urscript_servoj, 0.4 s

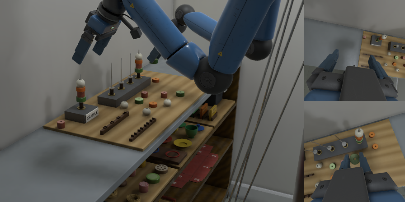R joints 32 -3 110 9 -73 -15, 483 -429 155, 55 -17 -82, -29 -96 0, 31. L joints -12 13 122 0 -105 0, 549 118 308, 49 -10 -87, -21 -98 0, 94. Torso joints 803. Base. Camera 108 1289 651, 20 -91 -36, -97 -22 2
servoj([0.5574, -0.0590, 1.9212, 0.1524, -1.2703, -0.2596]) # right
rq_move(171) # right
servoj([-0.2072, 0.2277, 2.1341, -0.0026, -1.8372, -0.0039]) # left
rq_move(0) # left
set_torso([0.803])
set_base([0.000, 0.000, 0.0000])

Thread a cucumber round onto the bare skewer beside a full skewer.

servoj([0.3977, 0.0868, 1.9036, 0.0225, -1.3740, -0.0366]) # right
rq_move(180) # right
servoj([-0.2079, 0.2285, 2.1324, -0.0029, -1.8369, -0.0034]) # left
set_base([0.000, 0.000, 0.0001])
